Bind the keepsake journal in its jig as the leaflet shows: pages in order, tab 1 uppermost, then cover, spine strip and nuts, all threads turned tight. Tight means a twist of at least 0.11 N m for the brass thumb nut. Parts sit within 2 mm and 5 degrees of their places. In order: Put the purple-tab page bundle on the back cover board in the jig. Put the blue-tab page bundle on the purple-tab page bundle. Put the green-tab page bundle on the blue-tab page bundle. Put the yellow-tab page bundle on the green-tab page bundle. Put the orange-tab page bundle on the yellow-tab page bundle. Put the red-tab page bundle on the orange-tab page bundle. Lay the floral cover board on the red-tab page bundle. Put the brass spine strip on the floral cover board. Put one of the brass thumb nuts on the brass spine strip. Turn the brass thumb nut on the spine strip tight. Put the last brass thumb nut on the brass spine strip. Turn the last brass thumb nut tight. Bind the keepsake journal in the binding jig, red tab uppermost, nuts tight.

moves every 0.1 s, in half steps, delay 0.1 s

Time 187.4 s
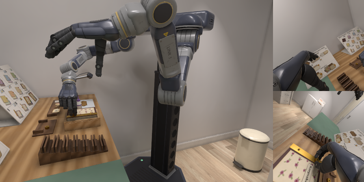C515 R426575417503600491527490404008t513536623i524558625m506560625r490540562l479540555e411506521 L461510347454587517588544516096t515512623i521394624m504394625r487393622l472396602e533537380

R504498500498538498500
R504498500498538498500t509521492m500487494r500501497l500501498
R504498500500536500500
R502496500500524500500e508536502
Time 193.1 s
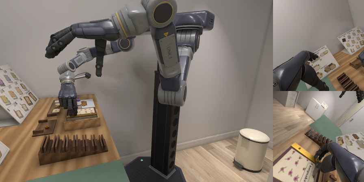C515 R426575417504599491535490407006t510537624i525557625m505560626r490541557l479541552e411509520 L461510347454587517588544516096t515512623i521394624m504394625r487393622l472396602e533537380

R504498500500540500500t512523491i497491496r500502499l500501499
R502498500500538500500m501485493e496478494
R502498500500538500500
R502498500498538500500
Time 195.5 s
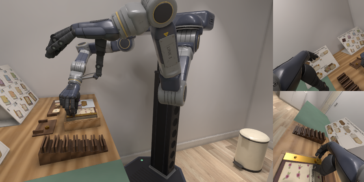C515 R426575417500600490502490401025t515527624i523567625m506567625r490541564l479539559e410501520 L461510347454587517588544516096t515512623i521394624m504394625r487393622l472396602e533538380

R500496500500454500500e508550500
R502498500500452500500r500499501
R502500502500444500500
R502500500500436500500
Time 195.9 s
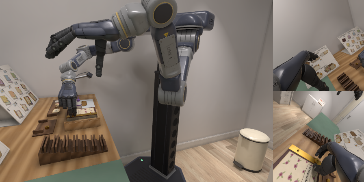C515 R426574416504600491535490407025t515527624i523567625m506567625r490541566l479539560e411508520 L461510347454587517588544516096t515512623i521394624m504394625r487393622l472396602e533538380

R500500500500432500500
R498500500500436500500
R500500500500460500500e498498454
R502500502500486502500
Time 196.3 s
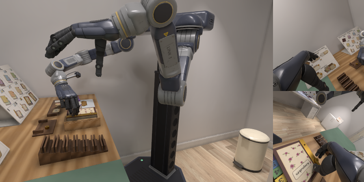C515 R425575416508599493575489434025t515527624i523567625m506567625r490540566l479539560e412515509 L461510347454587517588544516096t515512623i521394624m504394625r487393622l472396602e533538380

R502500502500498502500
R502500502
hold
hold
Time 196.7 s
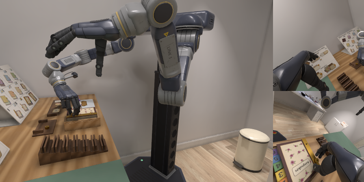C515 R425575416508599494579490439025t515527624i523567625m506567625r490540566l479539560e411514507 L461510347454587517588544516096t515512623i521394624m504394625r487393622l472396602e533538380

Rt500503500i500496500m500496500
Rt500504500m500495500
Rt500504500i500495500m500495500
R500498504t500504500i500495500m500495500
Rt500503500i500495500m500495500
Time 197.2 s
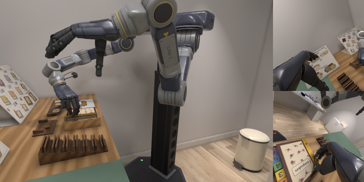C515 R425575416508599494579490439018t515530624i523563625m506563625r490540566l479539560e411514507 L461510347454587517588544516096t515512623i521394624m504394625r487393622l472396602e533537380

Rt500503500i500495500m500497500
R502500502t500504500i500500499m500500499
Rt501507498i499496499m500495498r500500499l500501499
Rt502516495i498492497m499491496r500500497l500500498
Rt502515494i498491497m499490496l501500497
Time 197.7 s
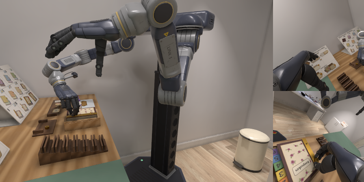C515 R425575417508599494579490439011t515533624i524560625m507560625r490540566l479539559e411514507 L461510347454587517588544516096t515512623i521394624m504394625r487393622l472396602e533537380

R502500500500502500500t501515495i499490497m499490496r500500497l501500497
R502498502500516500500r500500497
R502498502500532500500r500500497l501500497
R502498502498538500500t502516495i498492497r500500497
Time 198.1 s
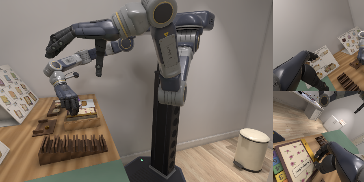C515 R425575417508599493573490433008t515534624i524557625m506558625r490540561l479539556e412514509 L461510347454587517588544516096t515512623i521394624m504394625r487393622l472396602e533537380

R502498504498538500500e500490534
R502498502500538500500r500501497l500501498
R502498502500538500500t505517494m500490495
R502498502498538500500t506520493i498492497m500488495
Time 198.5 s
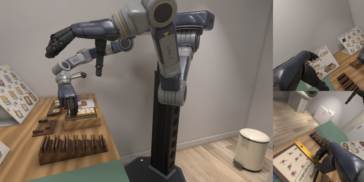C515 R426575417506599492554490417008t512534624i524557625m506559626r491540559l479539553e412512517 L461510347454587517588544516096t515512623i521394624m504394625r487393622l472396602e533537380

R500498502500540500500t508522492i498491497m499487494r499501499l500501499
R500498502500540500500t509523491i498490496m499486493
R500498500500540500500r499501499e490454498
R502498500500540500500t510521492r500501499l500501499
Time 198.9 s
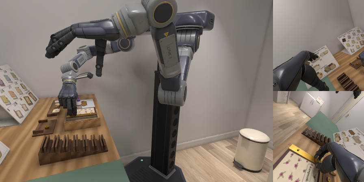C515 R426575417503599490524490403006t510536623i525556625m506559626r490541557l479541552e411507521 L461510347454587517588544516096t515512623i521394624m504394625r487393622l472396602e533537380

R504498500500538500500
R504498500500538500500t512521492i496490496m499486493r500502499
R502498500500538500500
R500498500498524500500
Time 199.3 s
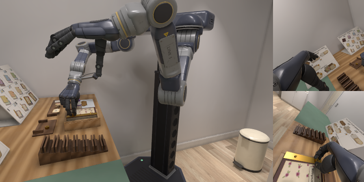C515 R426575417500600490496490401007t513535624i524554624m507560626r490543556l478542551e410501520 L461510347454587517588544516096t515512623i521394624m504394625r487393622l472396602e533537380

R498500500498510500500
Rt509523491i498493497m499484492
hold
Rt502520492m499483492
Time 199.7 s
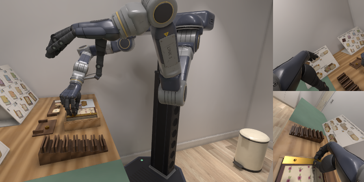C515 R426575416499599489489489401004t519537624i523553624m507560626r490543556l478542551e411507522 L461510347454587517588544516096t515512623i521394624m504394625r487393622l472396602e533537380

Rt495516493i498492497m499485493
R496500506t495514494i498492497m498487494
Rt493503498i499497498m499494496r500499502l500499501
Rt491490503i501507501m499504499r500499503l501498506
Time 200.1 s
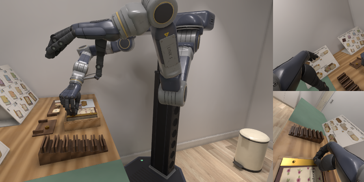C515 R426575416499599489489489401000t525547620i523553624m506556625r490543556l478542551e411507522 L461510346453587517588544516096t515512623i521394624m504394625r487393622l472396602e533537380

Rt490480504i501514501m500511500r500498508l501498505
Rt489477505i501515502m500511501r500499505l500499503
Rt488476504i500509501m500508501l500500502
Rt492485501i500503500m500503500r500500502l500500502
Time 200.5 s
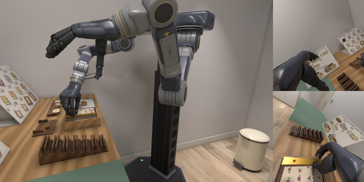C515 R426574416499599489488489401017t520534623i524565625m506566625r490541562l479539556e411507522 L461510347453587517588544516096t515512623i521394624m504394625r487393622l472396602e533537380

Rt499498500
Rt502503500m500499500r500500502l500500502
Rt503505500r500500502
hold
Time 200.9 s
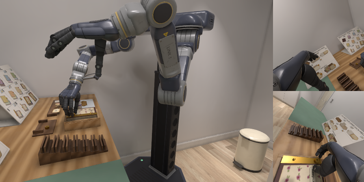C515 R425575417499599489488489401029t514524624i524568625m506568625r490541565l478539558e411507522 L461510347454587517588544516096t515512623i521394624m504394625r487393622l472396602e533537380

Rr500499501l501500501
hold
R502498502500496500500t500501500i500498500m500499500
R502498502502480500500t500505499m500497499
R502498502502466500500t500501500m500499500e490458482
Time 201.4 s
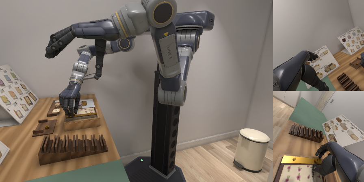C515 R426575417499599489490489401026t515526624i524568625m506567625r490540566l479539559e411506522 L461510347454587517588544516096t515512623i521394624m504394625r487393622l472396602e533537380

R498496500500460502500t500506499i500498500m500497499r500500499l500500499e496482490
R498496500498456500500t500498500i500500501m500501500r499500500l500499500
R500496500500452500500r500500501e510556502
R502498500500450500500i500501500r500500501l500500501
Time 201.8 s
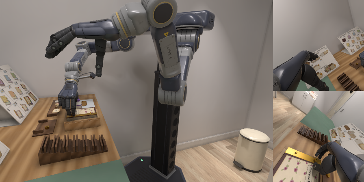C515 R425575417502600490518490402020t515530624i524566625m506565625r490540566l479539559e410501520 L461510347454587517588544516096t515512623i521394624m504394625r487393622l472396602e533537380

R502500502500442500500t500499501
R502500500500434500500
R502500498500432500500e499516438
R502500498500438500500
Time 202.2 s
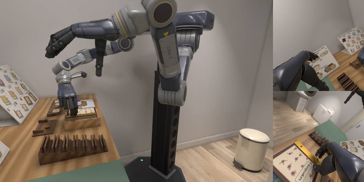C515 R425574417506599492558490419024t515527624i524567625m506566625r490540567l479539560e412514516 L461510347454587517588544516096t515512623i521394624m504394625r487393622l472396602e533537380

R502500500500462502500
R502502502
hold
hold
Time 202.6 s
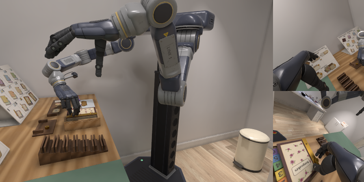C515 R425575416508599494579490440024t515527625i524567625m506567625r490540567l479539560e412514507 L461510346454587517588544516096t515512623i521394624m504394625r487393622l472396602e533537380

hold
hold
Rt500506500i500495500m500496501
hold
Rt500506500i500495500m500495500
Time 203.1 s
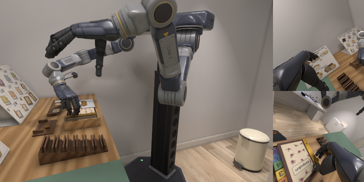C515 R425575416508599494579490439024t515528625i524566625m506566625r490540567l479539560e412514507 L461510347454587517588544516096t515512623i521394624m504394625r487393622l472396602e533537380

Rt500506500i500494500m500494500
R502498502t500500499i500495500m500494500
Rt500502499i500498499m500499499
Rt501513496i499495498m500496497r500500498l500500498
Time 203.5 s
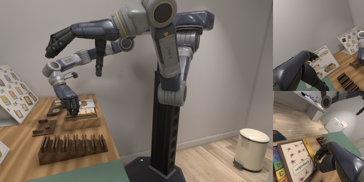C515 R425575416508599494579490439012t515533625i524560626m506560626r490540567l479539560e412514507 L461510347454587517588544516096t515512623i521394624m504394625r487393622l472396602e533537380

Rt502523492i498492496m499492495r500500497l501500497
R500498502500504500500t502526490i498489496m499490495r500500497
R502498502500518500500m499489495r500500497l501501497
R502498502498532500500i498488496r500500497
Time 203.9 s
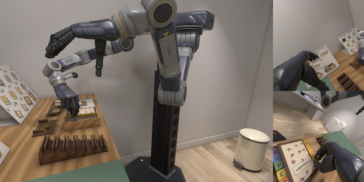C515 R425575416508600494577490437008t515536624i524559625m506560625r490540564l479539557e412514507 L461510347454587517588544516096t515512623i521394624m504394625r487393622l472396602e533537380

R502496504498538500500m500488495r500500497l500500498e502498538
R502496502500538500500t504524490i497488495r500500497l500500498
R502498502500538500500m500487494l500500498
R502498502498538500500t506524490r500501497l500501498e498482526
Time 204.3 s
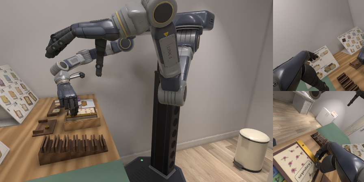C515 R426575417506600492557490418008t512536624i524558625m506560625r490540560l479540554e412514515 L461510347454587517588544516096t515512623i521394624m504394625r487393622l472396602e533537380

R502498502498538500500i498489496l500501498
R502498500500540500500t509525490m499486493r500501498l500501498
R500498500500540500500
R500496500500540500500t512525489m499485492r500501499l500501499
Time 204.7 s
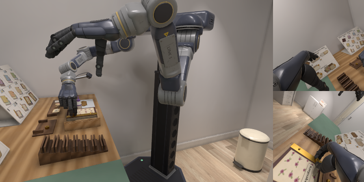C515 R426575417503600491530490405007t510536624i524556624m507561626r490541557l478541552e411509520 L461510347454587517588544516096t515512623i521394624m504394625r487393622l472396602e533537380

R500496500500540500500
R502498500500538500500
R504498500498538498500t513525490i497489496r499501499
R502498500498536498500
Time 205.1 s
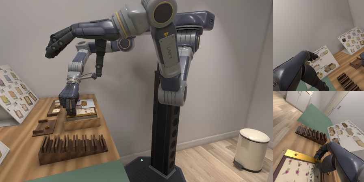C515 R426575417500600490503490401006t509537623i524557625m507560625r490542557l478542551e410501520 L461510347454587517588544516096t515512623i521394624m504394625r487393622l472396602e533537380

R502496500500524500500t515525490
Rt517525489
hold
hold
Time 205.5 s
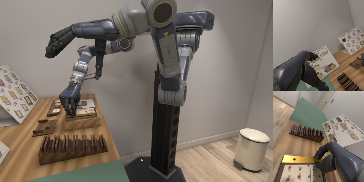C515 R426575417499599490489490401006t510537624i525556625m507561625r490542556l478542551e411508522 L461510347454587517588544516096t515512623i521394624m504394625r487393622l472396602e533537380

Rt508519493i498493497m499488495
Rt492502500i500500499m500497499
R500502506t486486505i501503501m500505502
Rt486485504i501503500m500507501
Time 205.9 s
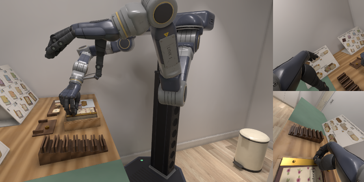C515 R426574415499599489489489401000t525548620i524556624m506557624r490542556l478542551e411508522 L461510346454587517588544516096t515512623i521394624m504394625r487393622l472396602e533537380

Rt487485503i501503500m500507501
Rt489483503i500504500m500506501r500500501
Rt488478503i500506500m500504500r500498503l500500503
Rt489480502i499506501m500501500r500498506l501498505
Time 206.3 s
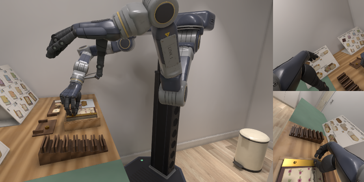C515 R427574416499599489489489401010t519538623i525561625m506566626r490542557l478542551e411508522 L461510346453587517588544516096t515512623i521394624m504394625r487393622l472396602e533537380

Rt492485501r500499504l501497504
Rt501499500l501498504
Rt505505500r500500502l500499504
Rt506507500l500500503
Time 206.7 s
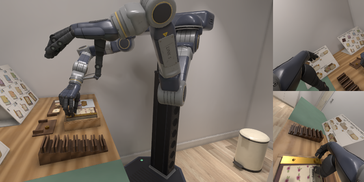C515 R425575417499599490488490401029t511522624i524566626m506566625r490540562l479539557e411508522 L461510347454587517588544516096t515512623i521394624m504394625r487393622l472396602e533537380

Rt503504500r500500502
Rr500500502
Rr500500502l501500501
Rt500499500i500502500m500502500r500500502
R502492502
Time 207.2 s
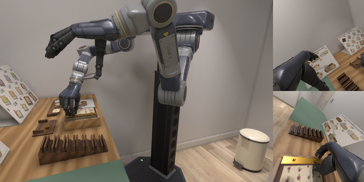C515 R426575417499599490488490401024t515527624i524566626m506566625r490540565l479539559e411508522 L461510347454587517588544516096t515512623i521394624m504394625r487393622l472396602e533537380

R502486502
R498480500500504500500t500499500
R492474498500510500500
R484472498502520498500e496488492
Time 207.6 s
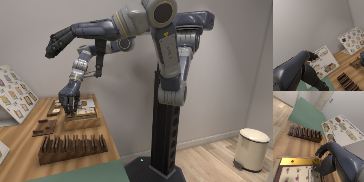C515 R425572416499599490486490401027t515526624i524568626m506568625r490540566l479539560e411506522 L461510347454587517588544516096t515512623i521394624m504394625r487393622l472396602e533537380

R474474496504526498500e496494488
R462482494504530498500e498504484
R452492494504534498500e498508482
R444500493504536498500e498508478
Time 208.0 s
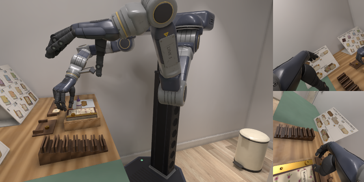C515 R418567415499600493466493406027t515526624i524568626m506568625r490540566l479539560e411506521 L461510347454587517588544516096t515512623i521394624m504394625r487393622l472396602e533537380

R440506493504536498500e498508476
R442510493504534498500
R448514493504530498500
R458524494504528500500
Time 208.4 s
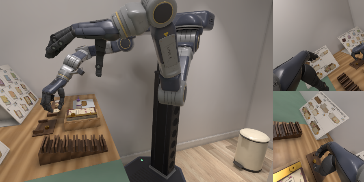C515 R406569414499600496445496417027t515526624i524568626m506568625r490540566l479539560e410507516 L461510347454587517588544516096t515512623i521394624m504394625r487393622l472396602e533537380

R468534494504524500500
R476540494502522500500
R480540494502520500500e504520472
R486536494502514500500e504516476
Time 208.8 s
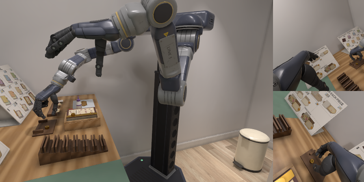C515 R398577412500600499429499430027t515526624i524568626m506568625r490540566l479539560e411512510 L461510347454587517588544516096t515512623i521394624m504394625r487393622l472396602e533537380

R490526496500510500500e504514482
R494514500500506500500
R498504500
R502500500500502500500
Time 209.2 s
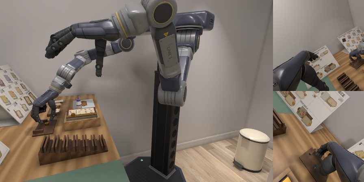C515 R395582411500600500424500435027t515526624i524568626m506568625r490540566l479539560e412515507 L461510347454587517588544516096t515512623i521394624m504394625r487393622l472396602e533538380

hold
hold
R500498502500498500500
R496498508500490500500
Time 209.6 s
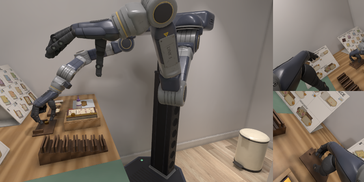C515 R395582411500600500424500435027t515526624i524568626m506568625r490540566l479539560e412515506 L461510347454587517588544516096t515512623i521394624m504394625r487393622l472396602e533538380

R492498516500482502500
R490498522500476502500
R488498526500470500500
R488498526500468498500
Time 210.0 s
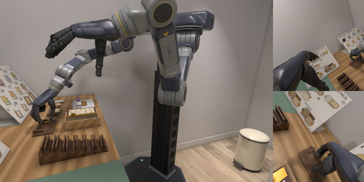C515 R394582414500600501432500427027t515526624i524568626m506568625r490540566l479539560e412514511 L461510347454587517588544516096t515512623i521394624m504394625r487393622l472396602e533538380

R488498526500468500500e496474528
R486498526500468500500
R486498526500470500500
R488498522500474500500
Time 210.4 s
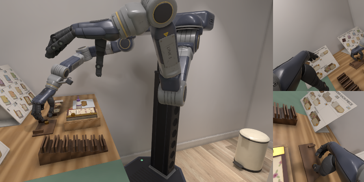C515 R390582420500600501454501411027t515526624i524568626m506568625r490540566l479539560e411509518 L461510347454587517588544516096t515512623i521394624m504394625r487393622l472396602e533538380

R492498516500480500500
R496498510498488500500e500496504
Re500496502
R502498502
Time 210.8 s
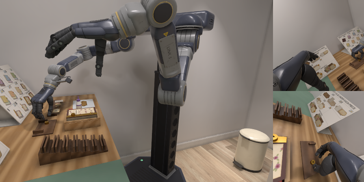C515 R388582423500600500466500406027t515526624i524568626m506568625r490540566l479539560e411507521 L461510347454587517588544516096t515512623i521394624m504394625r487393622l472396602e533537380

R502498502
hold
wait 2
R502506500
R502512502
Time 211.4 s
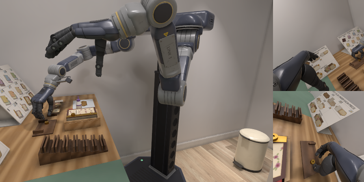C515 R388582423500600500466500406027t515526624i524568626m506568625r490540566l479539560e411507521 L461510347454587517588544516096t515512623i521394624m504394625r487393622l472396602e533537380

R504518502
R504522502
R504522502
R502518502
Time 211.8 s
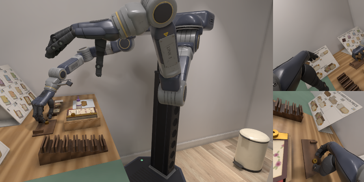C515 R389586423501600500466500406027t515526624i524568626m506568625r490540566l479539560e412510521 L461510347454587517588544516096t515512623i521394624m504394625r487393622l472396602e533537380

R502512500
R502508500
R502504502
hold
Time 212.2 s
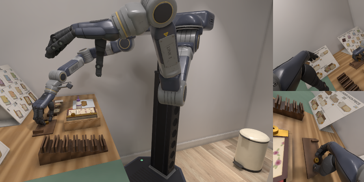C515 R388590423501600500466500406027t515526624i524568626m506568625r490540566l479539560e412512520 L461510347454587517588544516096t515512623i521394624m504394625r487393622l472396602e533537380

hold
R502498500
Rt500504500i500495500m500496500
Rt500505500i500494500m500495500
Ri500494500m500495500
Rt500504500i500493500m500495500
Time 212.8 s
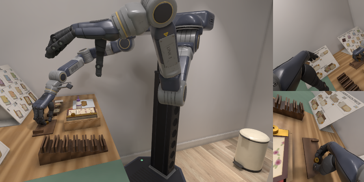C515 R388590423500600500466500406021t515529624i524564626m506565625r490540566l479539560e412512520 L461510347454587517588544516096t515512623i521394624m504394625r487393622l472396602e533537380

Rt500504500i500494500m500495500
Rt500504500i499493499m500495500
Rt500499500i499498499m500495500
Rt501501499i499497499m500499499
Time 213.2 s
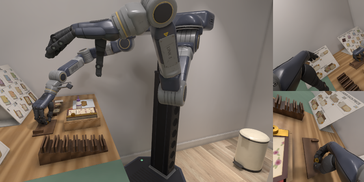C515 R388590423500600500466500406012t514532625i524558626m506559626r490540566l479539560e412512520 L461510347454587517588544516096t515512623i521394624m504394625r487393622l472396602e533537380

Rt501508498i499496499m500498499l500500499
Rt502514496i499494498m500497498r500500497l500500497
Rl501500497
R502490500t501511497i499493498m499496498r500500497
